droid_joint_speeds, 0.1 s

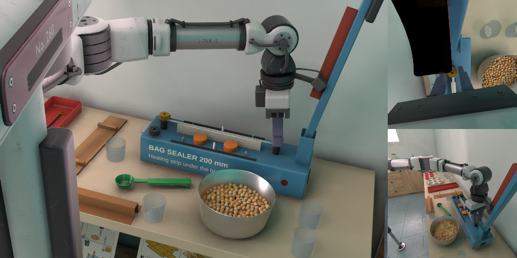R joints 11 89 88 70 -91 -84 15, 674 -485 112, -3 -14 -99, -100 10 2, 29. Torso joints 608. Base. Camera -300 -310 710, 85 0 -52, 4 -100 7

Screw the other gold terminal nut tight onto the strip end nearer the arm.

[-0.01, -0.18, -0.06, -0.01, 0.14, 0.03, -1.99, 0.74, 0.068, 0.000, 0.000, 0.00]
